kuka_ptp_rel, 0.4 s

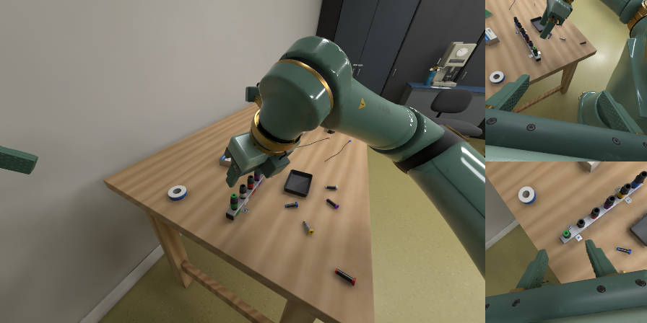R joints 112 39 -63 126 -145 127 21, 518 -125 965, 47 14 -87, 28 -96 0, 59. L joints 92 44 -17 124 -99 118 -42, 406 142 1083, 5 -77 -64, -100 -1 -6, 110. Torso joints 136. Camera 251 -29 1184, 79 -27 -55, -32 -95 0

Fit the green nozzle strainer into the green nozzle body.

R: PTP_REL {A1 -0.08, A2 0.71, A3 0.77, A4 1.77, A5 -0.53, A6 -0.40, A7 0.91}
